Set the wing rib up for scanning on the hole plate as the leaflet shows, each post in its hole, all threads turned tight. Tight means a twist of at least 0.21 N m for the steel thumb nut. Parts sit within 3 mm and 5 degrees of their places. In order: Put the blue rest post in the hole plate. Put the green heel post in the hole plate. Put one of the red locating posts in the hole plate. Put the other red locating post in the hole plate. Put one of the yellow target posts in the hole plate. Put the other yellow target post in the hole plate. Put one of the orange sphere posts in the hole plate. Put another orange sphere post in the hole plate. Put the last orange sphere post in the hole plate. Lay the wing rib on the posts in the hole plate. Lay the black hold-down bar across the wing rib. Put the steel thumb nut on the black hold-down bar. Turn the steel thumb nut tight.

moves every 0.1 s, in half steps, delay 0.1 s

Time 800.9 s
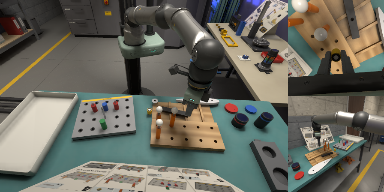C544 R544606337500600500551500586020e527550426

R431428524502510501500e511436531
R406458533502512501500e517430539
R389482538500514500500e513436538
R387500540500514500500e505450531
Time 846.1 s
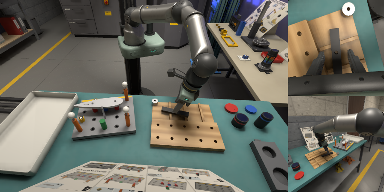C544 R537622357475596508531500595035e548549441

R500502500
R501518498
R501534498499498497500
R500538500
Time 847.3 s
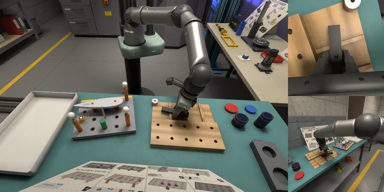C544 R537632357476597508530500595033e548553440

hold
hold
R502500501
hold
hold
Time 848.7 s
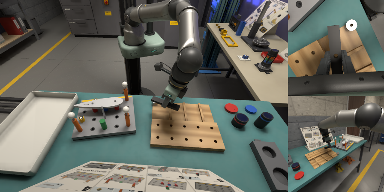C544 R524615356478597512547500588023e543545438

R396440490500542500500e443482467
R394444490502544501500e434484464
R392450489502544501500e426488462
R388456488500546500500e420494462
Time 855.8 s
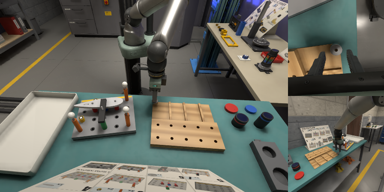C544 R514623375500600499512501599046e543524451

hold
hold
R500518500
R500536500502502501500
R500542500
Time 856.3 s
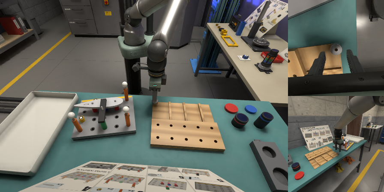C544 R514623375500600499512501599046e543524450

R501534498
R500524500
R500518500
hold
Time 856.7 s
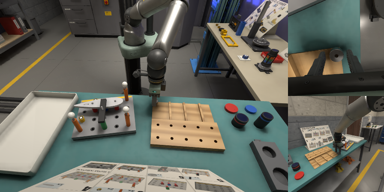C544 R514631375500600500513500599046e543528448

R500502500
hold
hold
R500500500500500500460
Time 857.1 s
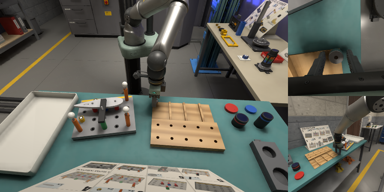C544 R514633375500600500513500599046e543528447

R500500500500500500460
R500500500500500500460
R500500500500500500490
R500496500500500500490e506504502
R499480497500498500490
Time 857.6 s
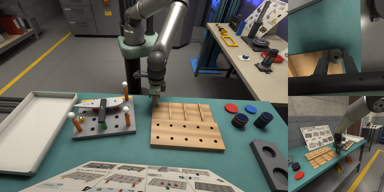C544 R514633375500600500513500599030e543528447

R491460495500492500500
R467444485501474498500
R440436472501454498500e451466482
R424438463501442498500e439470474
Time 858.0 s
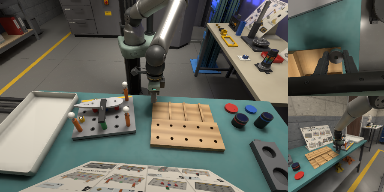C544 R511625373500600500504500600030e540524448

R420446462499436497500e432474470
R416454461499434497500e429482467
R418458461501434498500e427488464
R418462461501434498500e427496464
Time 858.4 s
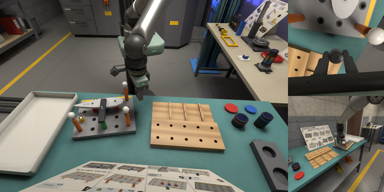C544 R494613365502600501458500591030e526519441

R419466464501436498500e422494469
R430472469501446498500e422492475
R443480476501456498500e416486482
R450486478503460499500e392478491
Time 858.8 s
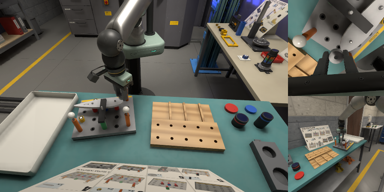C544 R477605357502600503421500562030e509518434

R450488478501462498500e371478497
R452488479500464500500e370488501
R459490478500464500500e376504501
R462496480501468498500e387518498
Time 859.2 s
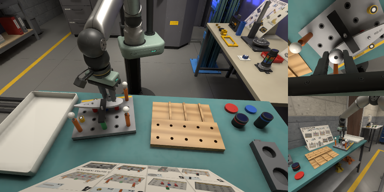C544 R466603352501600505407499536030e483514433

R466508483501472498500e403528496
R477510486498480499500e434524498
Re471512499
R502500501
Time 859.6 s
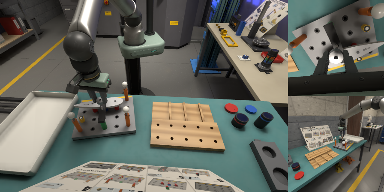C544 R458604348501600505401500516030e463519432

hold
hold
R499518502503500499500
R499532502
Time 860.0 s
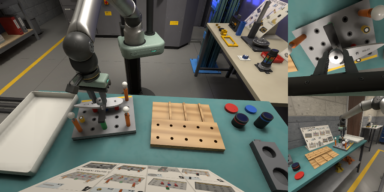C544 R458604348501600505401500516030e462519432

R499530502502500501500e485516493
R499518502e484512497
R499514502
R500520500
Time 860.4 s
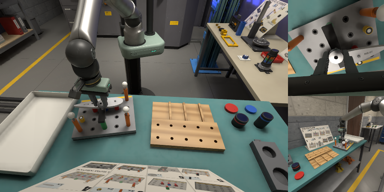C544 R458608349501600506401500516030e460522431

R500526500
R500532500
hold
R500532500
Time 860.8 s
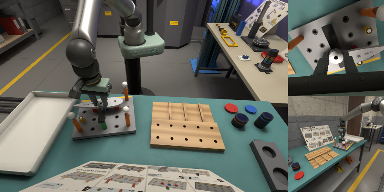C544 R458609349501600506401500516030e460522431

hold
hold
R500512500
R500498500
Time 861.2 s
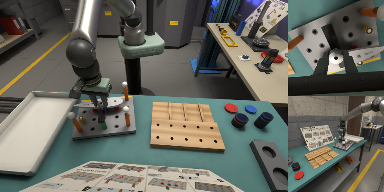C544 R458609349500600506401500516030e460522431

R500492500
R500490500
hold
hold
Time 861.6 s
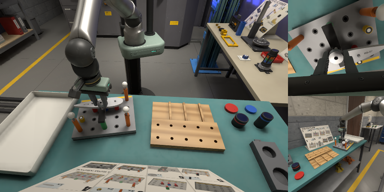C544 R458608349501600506401500516030e460522431

hold
R501500498
R499502496
hold
R499502497
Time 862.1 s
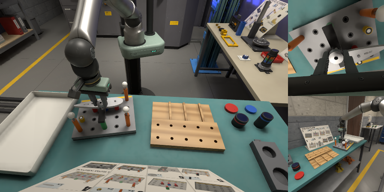C544 R458608348501600506401500516030e460522431

R499502497
R501506498
R500510500
R500512500
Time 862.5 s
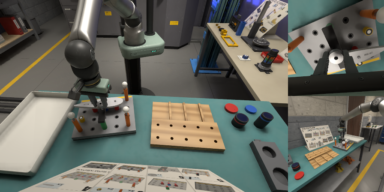C544 R458609348501600506401500516030e460523430

R500514500
R500512500
R500508500
R500502500
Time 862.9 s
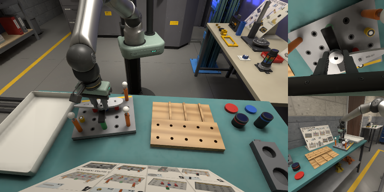C544 R458612348501600507401500516030e459524430

hold
hold
R500500500500500500514
hold
hold
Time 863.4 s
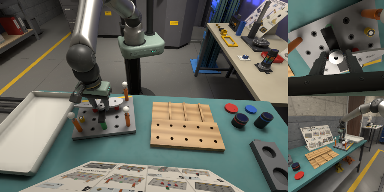C544 R458612348501600507401500516044e459524430

hold
hold
R499502502496500501500
R501502503491500501500
R501500504491500501500
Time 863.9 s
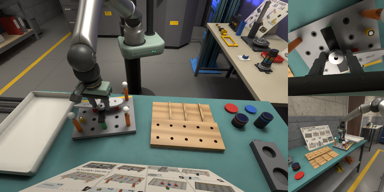C544 R458612348500600504401500516044e459523430

R501502503494500500500
hold
hold
R500500500500500500460
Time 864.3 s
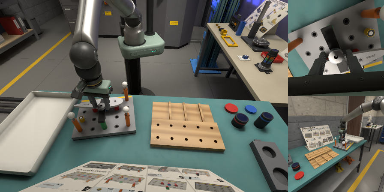C544 R458612348500600500401500516044e459520432

R500500500500500500460
R500500500500500500462
hold
R500500500500508500500
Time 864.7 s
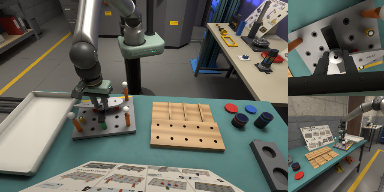C544 R458612348500600500401500516030e459520432

R500502500500548500500
R500502500500592500500
R500502500500610500500
R500502500500614500500
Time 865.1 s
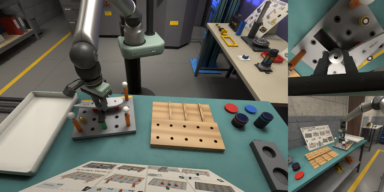C544 R458612348500600500419500559030e461519432

R500502500502616501500
R500502500502616501500
R500502500500614500500
R499502502500614500500
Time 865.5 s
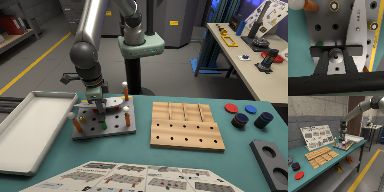C544 R458612348500600500493500600030e468518431

R499502502503614499500
R499502502503614499500
R499502502500616500500
R499502502501616498500
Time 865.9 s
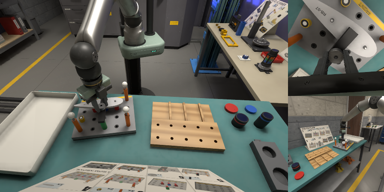C544 R458612348500600499572500570030e474518430

R499502502503614499500
R499502502503614499500
R499502502501614498500
R499502502501616498500e534508492
